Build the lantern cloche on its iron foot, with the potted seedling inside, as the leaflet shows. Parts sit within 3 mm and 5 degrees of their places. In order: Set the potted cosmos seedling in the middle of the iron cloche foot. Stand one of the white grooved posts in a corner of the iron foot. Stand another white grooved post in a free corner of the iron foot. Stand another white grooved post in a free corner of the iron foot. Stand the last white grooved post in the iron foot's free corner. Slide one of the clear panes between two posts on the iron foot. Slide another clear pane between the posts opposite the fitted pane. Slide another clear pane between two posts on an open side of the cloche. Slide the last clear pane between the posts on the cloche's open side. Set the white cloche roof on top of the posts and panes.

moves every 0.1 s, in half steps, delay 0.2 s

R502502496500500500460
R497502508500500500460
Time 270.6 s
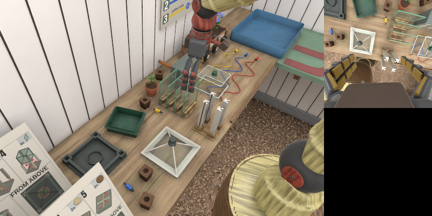C546 R536644423500600499539500592132e590524342

R484510523500500500460
R470522542
R461532557
R458536569502500500460
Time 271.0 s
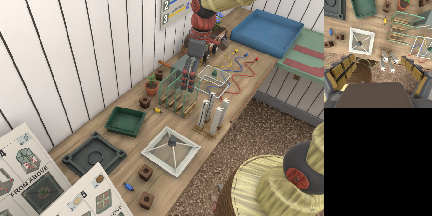C546 R535646426500600499539500592131e589525345

R456536575502500502464
R458534577
R459534579
R457534581
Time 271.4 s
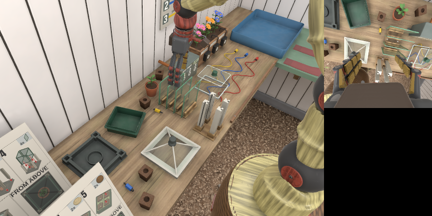C546 R523654442501600498539501592100e579530360

R455534583
R451536584
R449540584
R449544580504498502500
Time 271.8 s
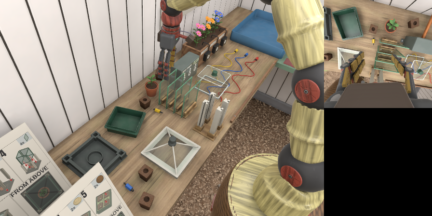C546 R513662460501600498539501592087e569540376

R453546578
R460546567
R472546552
R483540531
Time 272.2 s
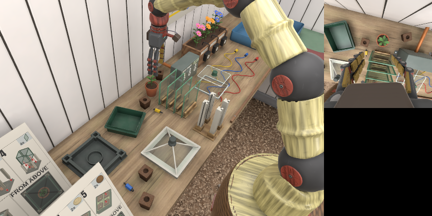C546 R502671478500600499538501592087e560554392

R495530514
R500516504
hold
R502500498
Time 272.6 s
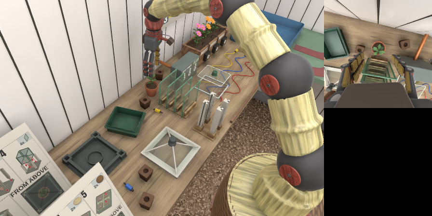C546 R499680484500600499538501592086e555564399

hold
hold
R500512500
R500530502
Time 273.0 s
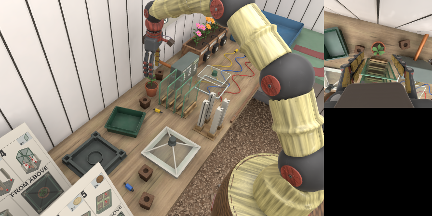C546 R499680484500600500538500592086e555565400

R500554500
R500572500
R500580498
R502578498502500500477
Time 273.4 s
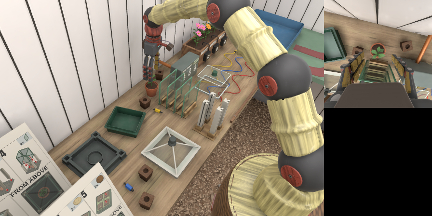C546 R498686485500600500538500592086e554568401

R502562496
R502544496
R502524498
hold
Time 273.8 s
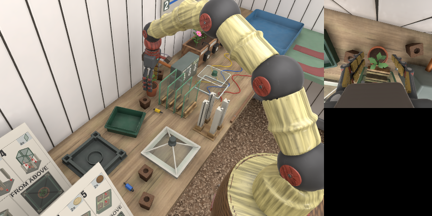C546 R498704485500600500539500592086e551576405

hold
hold
hold
R502480496
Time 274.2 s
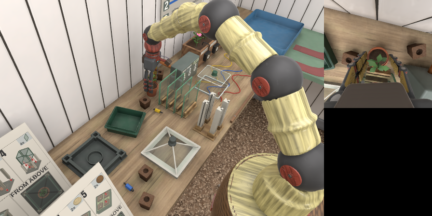C546 R498706485500600500539500592067e551578406

R502460496
R502440498
R502432494
R495438484
R487450469
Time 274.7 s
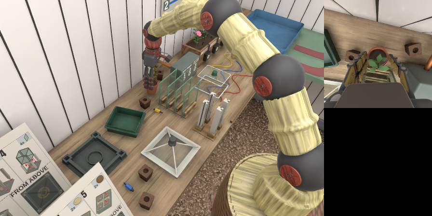C546 R498699485500600501538499592067e552574404

R472462446
R460466426
R455476410
R452482402
